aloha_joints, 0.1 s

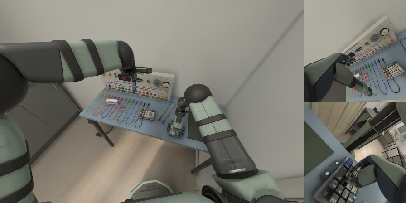R joints 105 -5 -29 75 -63 -47 -122, 446 -227 44, 11 -5 -99, -89 44 -12, 13, tips 12 20 105, 13 54 103, 6 37 62, -8 34 56. L joints 147 -1 43 84 44 -24 -3, 569 29 361, 0 0 -100, -100 0 0, 81, tips 13 10 103, 18 -89 104, 3 -89 105, -11 -90 102. Torso joints 771. Base. Camera 127 -8 685, 68 -9 -73, -13 -99 0
[2.560, -0.023, 0.746, 1.464, 0.767, -0.423, -0.055, 1.00, 0.013, 0.010, 0.103, 0.018, -0.089, 0.104, 0.003, -0.089, 0.105, -0.011, -0.090, 0.102, 1.834, -0.095, -0.511, 1.314, -1.092, -0.826, -2.124, 0.16, 0.012, 0.020, 0.105, 0.013, 0.054, 0.103, 0.006, 0.037, 0.062, -0.008, 0.034, 0.056, 0.771, 0.000, 0.000, 0.000]

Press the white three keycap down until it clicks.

[2.554, -0.031, 0.742, 1.446, 0.767, -0.432, -0.061, 1.00, 0.013, 0.010, 0.103, 0.018, -0.089, 0.104, 0.003, -0.089, 0.105, -0.011, -0.090, 0.102, 1.817, -0.092, -0.509, 1.295, -1.075, -0.811, -2.127, 0.21, 0.012, 0.019, 0.105, 0.011, 0.063, 0.106, 0.005, 0.037, 0.062, -0.008, 0.034, 0.056, 0.770, 0.000, 0.000, 0.000]
